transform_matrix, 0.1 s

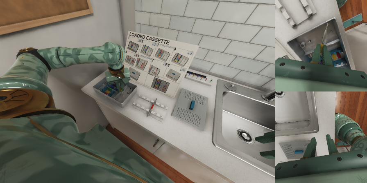R 363 -230 169, 0 0 -100, -99 -17 0, 30. L 362 313 74, 0 0 -100, -80 61 0, 6. Base. Head 34 50. Camera 128 43 465, 53 36 -77, 55 -83 0
right matrix: 0.167 -0.986 0.003 0.363 -0.986 -0.167 -0.002 -0.230 0.003 -0.003 -1.000 0.169; gripper: 0.030
left matrix: -0.606 -0.796 -0.003 0.362 -0.796 0.606 0.004 0.313 -0.001 0.005 -1.000 0.074; gripper: 0.006
base: 0.000 0.000 0.000
head: 0.587 0.874

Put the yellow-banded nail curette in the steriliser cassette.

right matrix: 0.167 -0.986 0.004 0.364 -0.986 -0.167 -0.003 -0.230 0.004 -0.003 -1.000 0.169
left matrix: -0.330 -0.944 -0.004 0.352 -0.944 0.330 0.003 0.358 -0.001 0.005 -1.000 0.072; gripper: 0.000
